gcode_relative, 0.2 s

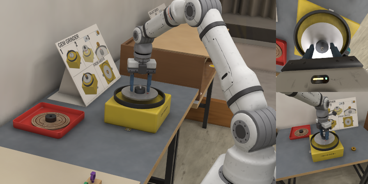R 590 -344 955, 0 0 -100, -84 -54 0, 56. Camera -98 1123 1597, 40 -84 -38, -89 -45 7

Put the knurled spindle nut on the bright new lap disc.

G91 G1 X-0.1 Y-0.4 Z18.8
